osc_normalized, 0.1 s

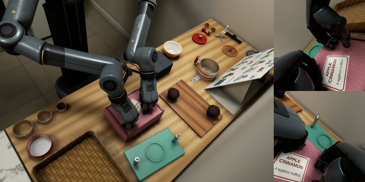R 634 -319 94, -18 7 -98, 98 -9 -19, 26, tips 17 26 124, 25 68 124, 6 68 124, -14 68 121. L 649 -216 73, 1 -1 -100, -82 57 -1, 1, tips 17 -30 107, 24 -51 108, 6 -44 75, -13 -40 67. Base. Camera 819 -636 819, -26 51 -82, 78 62 13

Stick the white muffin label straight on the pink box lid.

[0.000, 0.000, 0.000, 0.000, 0.000, 0.000, 0.41, 0.000, 0.000, 0.000, 0.000, 0.000, 0.000, 0.000, 0.000, 0.000, 0.000, 0.000, 0.000, 0.000, 0.000, 0.000, 0.000, 0.000, 0.000, 1.00, 0.006, -0.030, -0.012, -0.001, 0.028, -0.018, 0.000, 0.000, -0.019, 0.000, 0.000, -0.013, 0.000, 0.000, 0.000]
